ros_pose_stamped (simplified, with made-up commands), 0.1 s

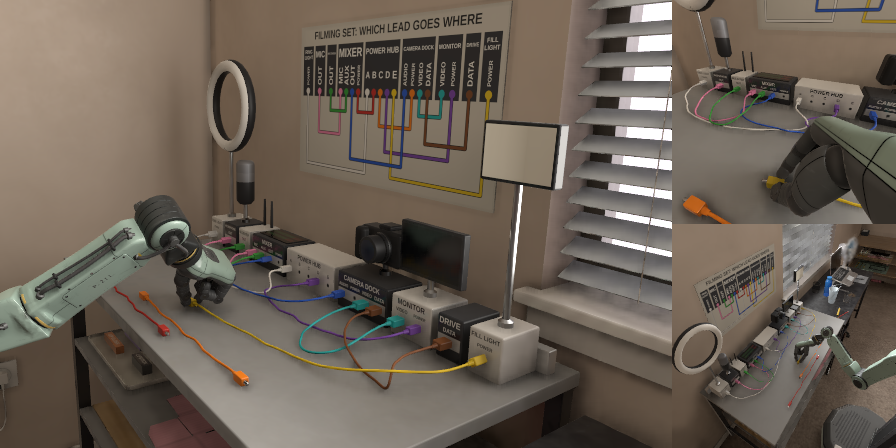R 581 91 820, -15 51 -85, 97 23 -3, 0, tips 20 43 149, 21 69 150, 8 52 79, -13 49 70. Base. Camera 331 -1006 1217, 44 87 -22, 89 -45 3
pose: {position: {x: 0.5815, y: 0.0911, z: 0.8200}, orientation: {x: -0.601, y: -0.750, z: -0.158, w: 0.225}}
gripper: {position: 0.0000}
thumb: {thumb_x: 0.0199, thumb_y: 0.0428, thumb_z: 0.1486}
index: {index_x: 0.0215, index_y: 0.0691, index_z: 0.1504}
middle: {middle_x: 0.0082, middle_y: 0.0525, middle_z: 0.0785}
ring: {ring_x: -0.0133, ring_y: 0.0495, ring_z: 0.0703}
base: {forward: 0.0000, left: 0.0000, turn_left: 0.000}

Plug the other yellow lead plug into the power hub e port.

pose: {position: {x: 0.5850, y: 0.0899, z: 0.8383}, orientation: {x: -0.611, y: -0.743, z: -0.161, w: 0.222}}
thumb: {thumb_x: 0.0204, thumb_y: 0.0512, thumb_z: 0.1461}
index: {index_x: 0.0230, index_y: 0.0606, index_z: 0.1479}
middle: {middle_x: 0.0082, middle_y: 0.0530, middle_z: 0.0763}
ring: {ring_x: -0.0134, ring_y: 0.0503, ring_z: 0.0683}
base: {forward: -0.0002, left: 0.0000, turn_left: 0.000}
